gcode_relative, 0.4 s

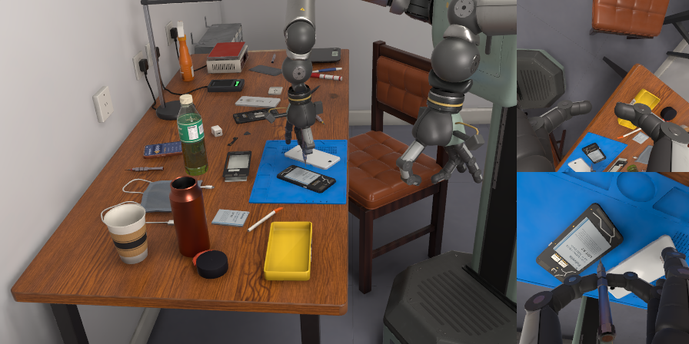R 478 -203 67, -5 1 -100, -16 -99 0, 5, tips 0 -13 129, 23 81 144, 0 10 131, -23 81 144. L 473 287 217, 18 1 -98, 98 -2 18, 26, tips 0 23 129, 23 -102 129, 0 -21 131, -23 -102 129. Base. Camera 1066 995 770, -30 -81 -49, -92 39 -8

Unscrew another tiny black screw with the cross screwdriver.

T1 G91 G1 X-1.4 Y3.4 Z0.2 A-0.2 B-0.4 C-51.1 S0.0
T2 G91 G1 X0.0 Y-0.4 Z0.1 A0.0 B0.0 C0.0 S26.5
